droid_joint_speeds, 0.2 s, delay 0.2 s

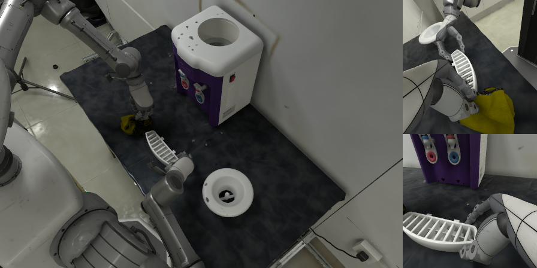R joints 8 33 -64 122 -17 -61 103, 441 -24 30, 11 56 -82, 98 -19 0, 39, tips 14 23 134, 25 77 136, 7 78 136, -12 71 131. L joints 88 57 -115 115 117 -34 -49, 484 198 91, -13 20 -97, 19 97 17, 1, tips 16 -37 135, 26 -53 135, 9 -54 137, -11 -51 131. Torso joints 757. Base. Camera 100 -424 1088, 41 32 -85, 64 -77 1

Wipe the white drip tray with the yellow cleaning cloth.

[0.00, 0.00, 0.00, 0.00, 0.00, 0.01, 0.00, 0.77, 0.000, 0.000, 0.000, 0.000, 0.000, 0.000, 0.000, 0.000, 0.000, 0.000, 0.000, 0.000, 0.16, -0.29, -0.17, 0.12, -0.30, 0.23, 0.55, 1.00, 0.000, 0.000, 0.000, 0.000, 0.000, 0.000, 0.000, 0.000, 0.000, 0.000, 0.000, 0.000, 0.000, 0.000, 0.000, 0.00]
